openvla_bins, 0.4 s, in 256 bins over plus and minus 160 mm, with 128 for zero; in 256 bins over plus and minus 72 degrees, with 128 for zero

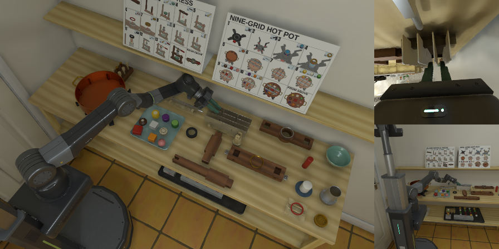R 160 -79 1544, 76 60 25, 45 -76 47, 18. Base. Camera 1336, 0 -53 -85

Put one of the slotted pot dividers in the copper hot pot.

128 132 134 128 128 128 41 128 128 128
